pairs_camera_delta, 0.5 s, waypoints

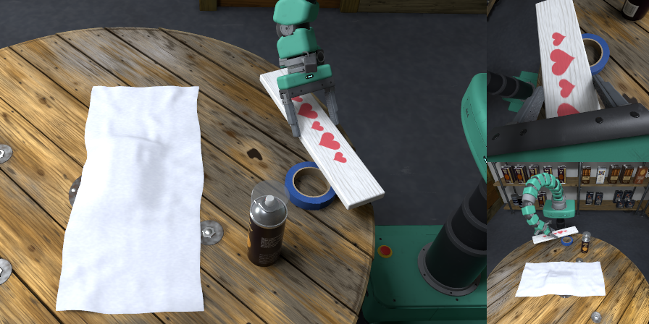R 157 -80 1120, 25 95 18, -92 29 -28, 84. Camera 894, 3 -64 -77

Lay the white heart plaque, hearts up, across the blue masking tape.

position x=-7 y=+58 z=-38 rotation rx=+0.2 ry=-0.1 rz=+0.0 grip=-10
